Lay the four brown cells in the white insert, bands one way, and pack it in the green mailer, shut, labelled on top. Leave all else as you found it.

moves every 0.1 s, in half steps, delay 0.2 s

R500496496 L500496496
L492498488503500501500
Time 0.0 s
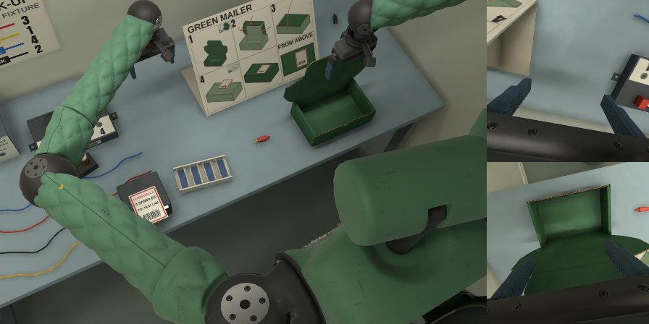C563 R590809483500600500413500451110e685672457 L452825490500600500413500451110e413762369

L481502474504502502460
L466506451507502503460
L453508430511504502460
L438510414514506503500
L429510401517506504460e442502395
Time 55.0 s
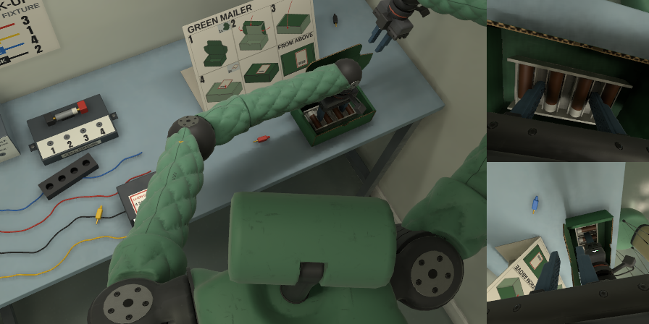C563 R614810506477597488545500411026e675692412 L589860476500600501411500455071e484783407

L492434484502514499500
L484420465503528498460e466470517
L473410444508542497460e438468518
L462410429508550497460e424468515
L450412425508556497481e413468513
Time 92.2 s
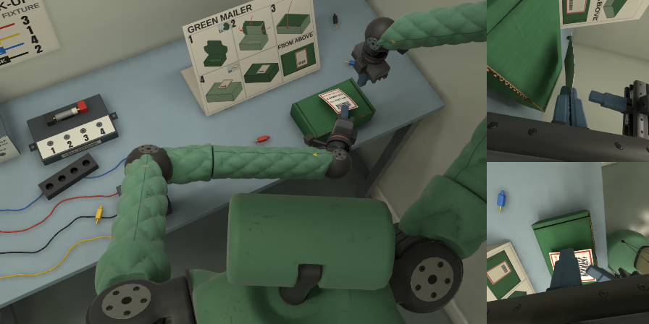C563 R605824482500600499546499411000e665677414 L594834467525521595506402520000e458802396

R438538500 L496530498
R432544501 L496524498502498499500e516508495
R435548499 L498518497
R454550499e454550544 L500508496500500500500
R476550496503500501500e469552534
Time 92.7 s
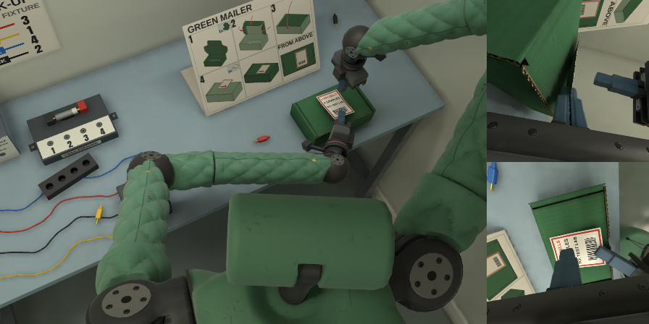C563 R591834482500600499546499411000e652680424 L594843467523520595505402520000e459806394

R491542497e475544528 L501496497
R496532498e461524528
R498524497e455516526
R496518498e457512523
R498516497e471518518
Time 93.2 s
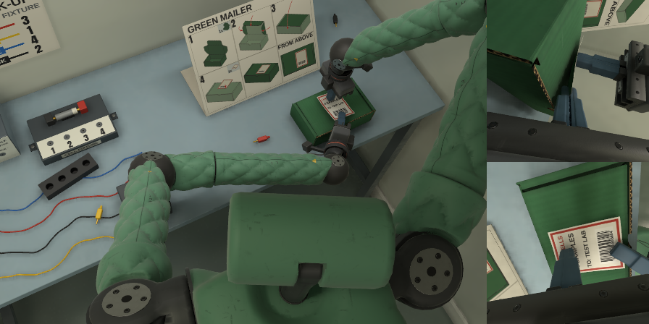C563 R586845482500600500547500411000e642686432 L594843467523521595505402520001e459806394

Re485526514 L498498497499500503513
L500494496
L500488496
hold
L500494493
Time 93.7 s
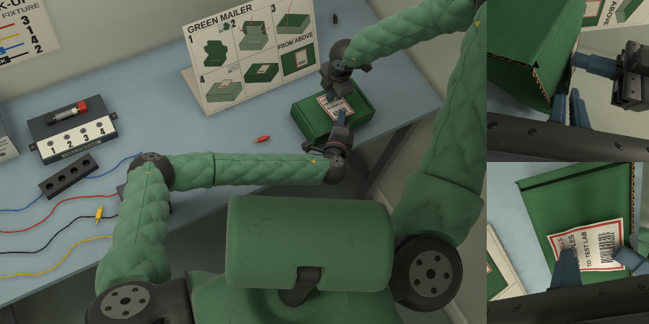C563 R586846482500600500547500411000e636684434 L594842467524520595504402519012e459806394

L506494484
L514494470
L521488448e520510494
R500508496 L524480434500500500537e519510493
R498496497e519526500 L515464431e511506495
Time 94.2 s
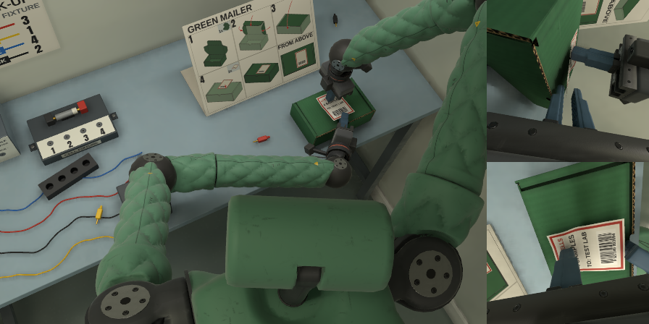C563 R586846482500600500547500411000e636684434 L596842463524521595505402520013e460806393

R500482493e543528489 L502450430e499502498
R510480472e569532477 L497442433e496498500
R521484451e566526474 L497442436e498498501
R518502458 L498454449e501498502
R508514478 L498468463e501498502
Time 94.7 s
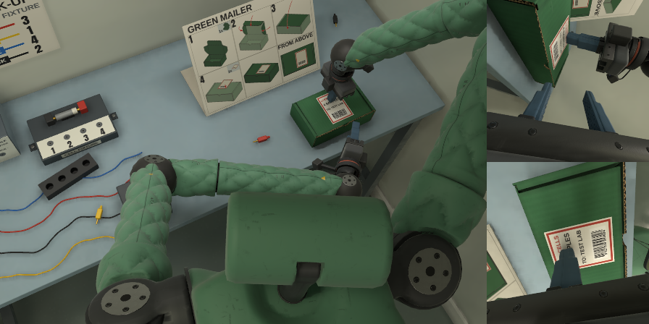C563 R587844479500600500546500411000e644686431 L599831446524521595505402521050e461808392

R500518496 L496482483
R497516499e482522516
R497510499
R499508498
R499496498500500500500
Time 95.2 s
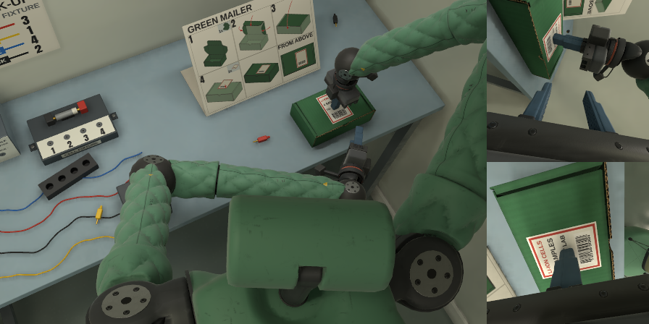C563 R590846475500600500547500411000e647687429 L598826440524521595505402520050e460807392

R501482494
R512478474
R519486452
R516502459
R508514478
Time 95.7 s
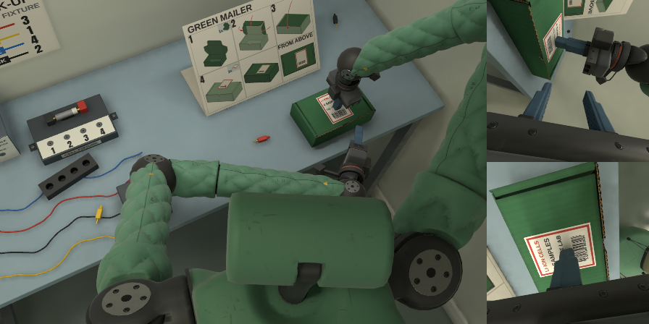C563 R591844473500600500547500411000e648685428 L599826441524521595505402520050e460808392

R501518494
R499516498
R497510499
hold
R499510498
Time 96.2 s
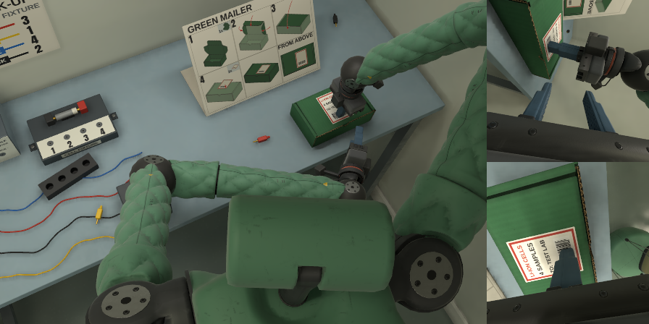C563 R593846469500600500547500412000e649685428 L599826440524521595505402520050e460808392

hold
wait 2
L496496498
hold
L497496499
hold
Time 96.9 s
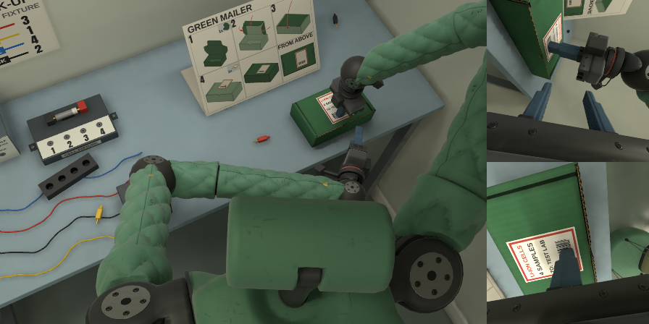C563 R593847469500600500547500412000e649685428 L598826440524521595505402520050e460808392

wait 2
R499490498
R500466500500500500540
R509430503500500500540
R518406505502500499540e548466457
R531398511502500499540e559470450
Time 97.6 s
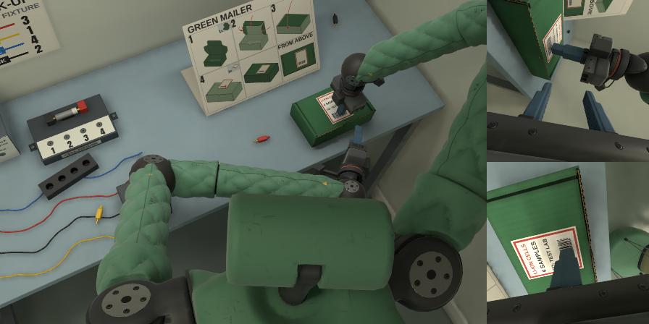C563 R593843469500600500547500412000e650683426 L598826441523521595505402520050e460808392

R540408515500500500527e555482453
R537428517
R524456511
R510476508
hold
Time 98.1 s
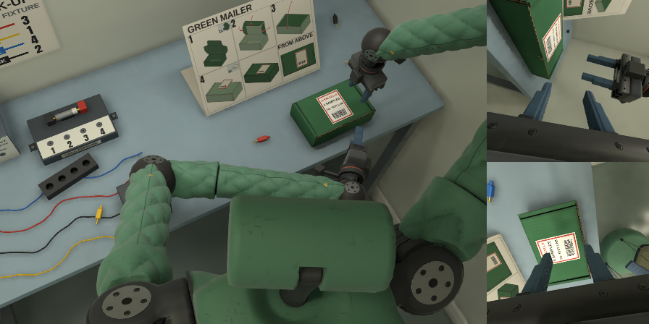C563 R602821473500600500547500412050e664673413 L598826440523521595505402520050e460808392

hold
hold
hold
hold
hold
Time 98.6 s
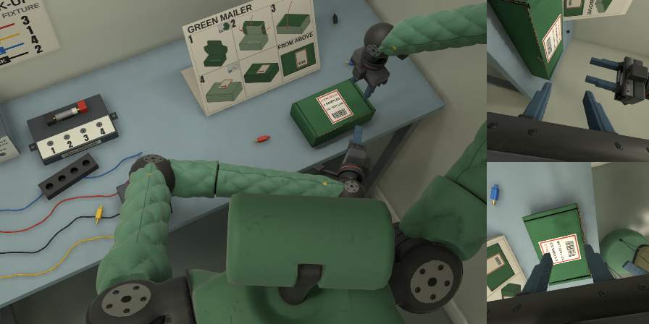C563 R603820474500600500547500412050e665672411 L598826440524521595505402520050e460808392

R496498498
hold
hold
hold
hold
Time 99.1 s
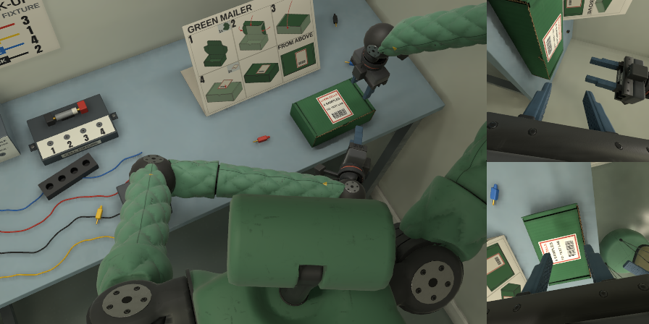C563 R603820474500600500547500412050e665672411 L598826440524521595505402520050e460808392

hold
hold
hold
hold
hold
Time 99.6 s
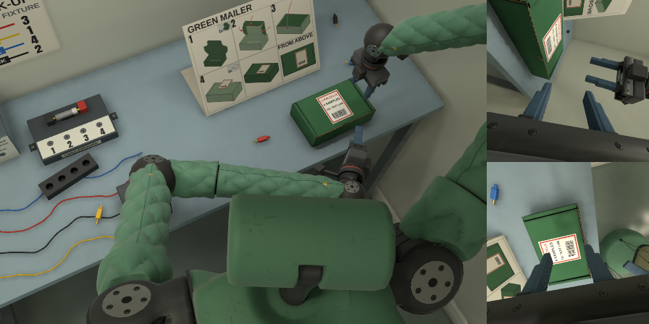C563 R603820474500600500547500412050e665672411 L598826440524521595505402520050e460808392

hold
hold
hold
hold
hold
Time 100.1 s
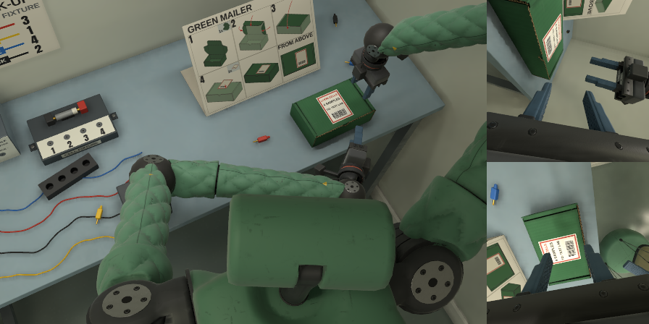C563 R603820474500600500547500412050e665672411 L598826440524521595505402520050e460808392

done
